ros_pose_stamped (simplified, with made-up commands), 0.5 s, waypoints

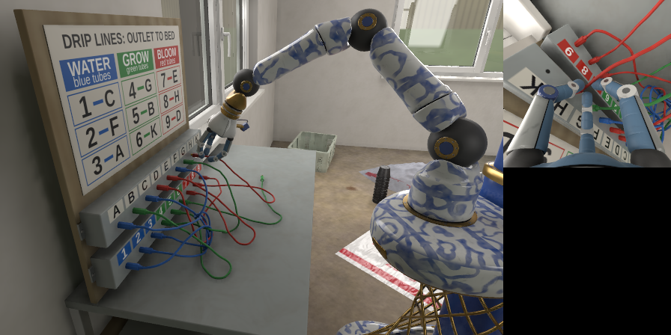R 598 -343 170, 46 -18 -87, 3 98 -19, 14, tips 0 -13 147, 14 9 147, -13 7 147. Base. Camera 632 582 529, -17 -90 -40, -98 18 0
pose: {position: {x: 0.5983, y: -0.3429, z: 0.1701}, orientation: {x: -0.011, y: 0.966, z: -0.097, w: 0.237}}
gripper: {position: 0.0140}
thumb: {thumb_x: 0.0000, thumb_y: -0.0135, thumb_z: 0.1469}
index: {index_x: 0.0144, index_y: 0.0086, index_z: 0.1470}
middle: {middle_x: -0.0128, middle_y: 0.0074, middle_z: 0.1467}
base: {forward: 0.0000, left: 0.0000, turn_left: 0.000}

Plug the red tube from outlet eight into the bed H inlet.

pose: {position: {x: 0.6071, y: -0.3449, z: 0.1700}, orientation: {x: -0.011, y: 0.966, z: -0.098, w: 0.238}}
gripper: {position: 0.0000}
thumb: {thumb_x: 0.0000, thumb_y: -0.0016, thumb_z: 0.1420}
index: {index_x: 0.0014, index_y: 0.0008, index_z: 0.1407}
middle: {middle_x: -0.0007, middle_y: 0.0004, middle_z: 0.1405}
base: {forward: 0.0000, left: -0.0001, turn_left: 0.000}
